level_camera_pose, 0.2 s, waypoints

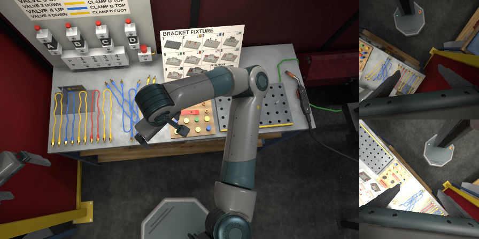R -50 750 190, 0 100 0, -70 0 -71, 128. L -459 746 35, 0 100 0, -70 0 -71, 128. Base. Camera 1199, 1 96 29, 100 -2 0
R488688298500600500430500429128 L385686259500600500430500429128 B500500500

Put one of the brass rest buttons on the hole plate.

R489687298500600500430500429128 L387686259500600500430500429128 B444431499
